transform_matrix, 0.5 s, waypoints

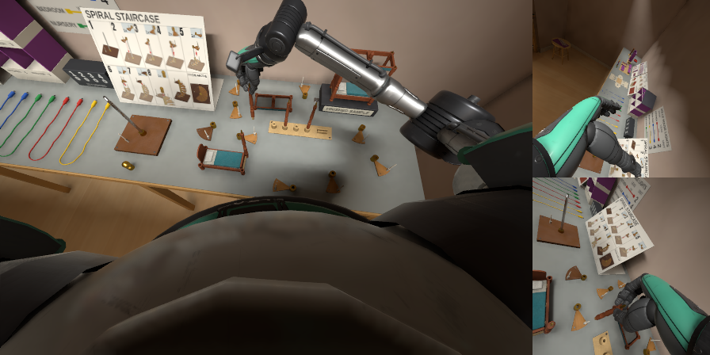R 486 -22 225, 3 1 -100, 85 52 3, 4, tips 16 39 123, 21 58 124, 4 58 124, -10 40 66, -21 39 60. L 410 406 685, 89 0 -46, 13 -95 27, 96, tips 15 12 123, 21 -106 124, 4 -106 125, -13 -107 122, -28 -104 102. Base. Head -8 68. Camera 59 -8 603, 37 -5 -93, -14 -99 0
right matrix: -0.520 0.854 0.026 0.486 0.854 0.520 0.008 -0.022 -0.007 0.027 -1.000 0.225; gripper: 0.004; thumb: 0.016 0.039 0.123; index: 0.021 0.058 0.124; middle: 0.004 0.058 0.124; ring: -0.010 0.040 0.066; little: -0.021 0.039 0.060
left matrix: 0.435 0.135 0.890 0.410 0.302 -0.953 -0.004 0.406 0.848 0.271 -0.455 0.685; gripper: 0.096; thumb: 0.015 0.012 0.123; index: 0.021 -0.106 0.124; middle: 0.004 -0.106 0.125; ring: -0.013 -0.107 0.122; little: -0.028 -0.104 0.102
base: 0.000 0.000 0.000
head: -0.142 1.185

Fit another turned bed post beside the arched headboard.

right matrix: -0.839 0.544 0.014 0.438 0.544 0.839 0.012 0.151 -0.005 0.018 -1.000 0.212; gripper: 0.000; thumb: 0.017 0.045 0.122; index: 0.021 0.056 0.123; middle: 0.004 0.055 0.123; little: -0.021 0.039 0.059
left matrix: 0.435 0.134 0.890 0.410 0.302 -0.953 -0.004 0.406 0.848 0.271 -0.455 0.686
